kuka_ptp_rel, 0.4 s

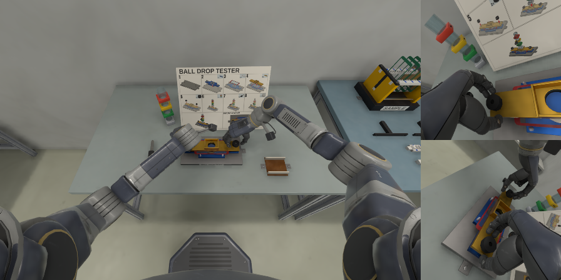R joints 30 58 -83 51 99 -67 -85, 532 -114 70, 0 0 -100, -8 100 0, 42, tips 14 18 124, 24 75 125, 6 76 126, -10 40 66, -22 39 60. L joints 23 31 -68 81 -5 -80 71, 531 104 69, -1 -1 -100, -91 -42 1, 42, tips 15 -18 124, 24 -75 125, 6 -75 125, -10 -40 66, -21 -39 60. Torso joints 686. Base. Head 0 56. Camera 106 0 734, 56 0 -83, 0 -100 0

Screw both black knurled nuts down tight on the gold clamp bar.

R: PTP_REL {A1 -0.04, A2 0.01, A3 0.01, A4 -0.05, A5 0.01, A6 0.00, A7 -0.01}
R: GRIP(39.0)
R: SET_thumb({thumb_x 0.5, thumb_y 4.0, thumb_z 0.5})
R: SET_index({index_x 0.0, index_y -3.9, index_z 0.0})
R: SET_middle({middle_x -0.2, middle_y -3.8, middle_z 0.0})
L: PTP_REL {A1 -0.25, A2 0.22, A3 0.17, A4 -0.28, A5 0.16, A6 0.08, A7 0.03}
L: GRIP(38.6)
L: SET_thumb({thumb_x 0.2, thumb_y -4.6, thumb_z -0.2})
L: SET_index({index_x 0.0, index_y 3.3, index_z 0.0})
L: SET_middle({middle_x 0.0, middle_y 4.1, middle_z 0.0})
